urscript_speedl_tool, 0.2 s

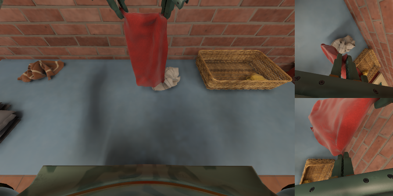R 56 103 379, 0 84 55, -62 -43 65, 2. L -78 98 381, 29 88 38, 72 -46 52, 12. Base. Head 0 56. Camera 497, 0 83 56, 100 0 0

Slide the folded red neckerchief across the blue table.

speedl(in_tool([0.000, 0.000, 0.000, 0.00, 0.00, 0.00]), a=5) # right
rq_move(252) # right
speedl(in_tool([0.000, 0.000, 0.000, 0.00, 0.00, 0.00]), a=5) # left
rq_move(241) # left
set_base([0.041, 0.200, 0.00])
set_head([0.00, 0.00])
